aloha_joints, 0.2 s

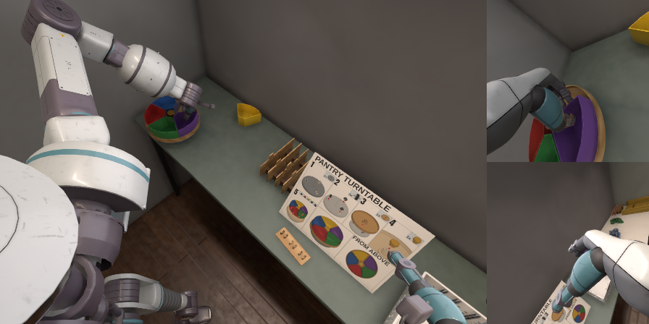R joints 73 38 -35 133 43 -93 113, 610 -45 586, 41 74 -54, 88 -48 1, 119, tips 21 -14 152, 30 130 154, 6 130 154. L joints 64 117 -101 114 43 -68 104, 115 831 110, -33 4 -94, -3 -100 -3, 27, tips 21 -34 154, 33 -81 155, 8 -81 154. Torso joints 560. Base. Camera 303 -108 1024, 4 57 -82, 100 -9 -1
[1.110, 2.046, -1.756, 1.998, 0.758, -1.192, 1.823, 0.23, 0.021, -0.034, 0.154, 0.033, -0.081, 0.155, 0.008, -0.081, 0.154, 1.270, 0.658, -0.604, 2.323, 0.749, -1.623, 1.971, 1.00, 0.021, -0.014, 0.152, 0.030, 0.130, 0.154, 0.006, 0.130, 0.154, 0.560, 0.000, 0.000, 0.000]

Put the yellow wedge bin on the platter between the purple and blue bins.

[1.106, 2.069, -1.720, 2.013, 0.780, -1.207, 1.794, 0.23, 0.022, -0.034, 0.154, 0.033, -0.082, 0.155, 0.009, -0.081, 0.154, 1.270, 0.659, -0.603, 2.324, 0.750, -1.623, 1.971, 1.00, 0.021, -0.014, 0.152, 0.030, 0.130, 0.154, 0.006, 0.130, 0.155, 0.560, 0.000, 0.000, 0.000]
